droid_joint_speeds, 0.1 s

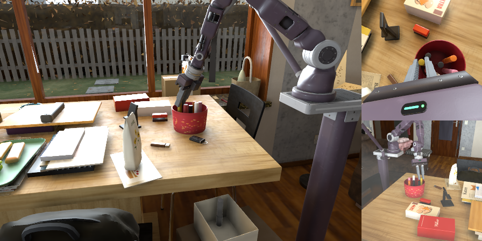R joints 17 49 -18 111 -1 -4 31, 487 -320 892, 26 -38 -89, -83 -56 0, 20. Camera 697 666 1211, -19 -91 -37, -98 21 -1

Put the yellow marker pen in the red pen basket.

[0.00, 0.00, 0.00, 0.00, 0.00, 0.00, 0.00, 0.69]
